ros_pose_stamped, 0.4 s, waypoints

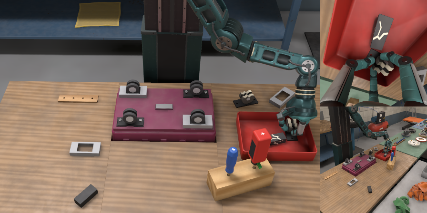R 271 431 39, -1 -1 -100, -100 -4 1, 22, tips 0 -5 150, 23 13 152, -23 13 152. Base. Camera 1205 39 1096, -70 -5 -72, -6 100 -1
pose: {position: {x: 0.2713, y: 0.4306, z: 0.0392}, orientation: {x: 0.721, y: -0.693, z: -0.002, w: 0.008}}
gripper: {position: 0.0224}
thumb: {thumb_x: 0.0000, thumb_y: -0.0054, thumb_z: 0.1503}
index: {index_x: 0.0234, index_y: 0.0135, index_z: 0.1515}
middle: {middle_x: -0.0226, middle_y: 0.0131, middle_z: 0.1517}
base: {forward: 0.0000, left: 0.0000, turn_left: 0.000}

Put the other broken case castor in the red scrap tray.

pose: {position: {x: 0.2533, y: 0.4140, z: 0.0759}, orientation: {x: 0.748, y: -0.664, z: -0.002, w: 0.007}}
gripper: {position: 0.0696}
thumb: {thumb_x: 0.0000, thumb_y: -0.0379, thumb_z: 0.1526}
index: {index_x: 0.0406, index_y: 0.0231, index_z: 0.1525}
middle: {middle_x: -0.0395, middle_y: 0.0225, middle_z: 0.1527}
base: {forward: -0.0002, left: 0.0000, turn_left: 0.000}
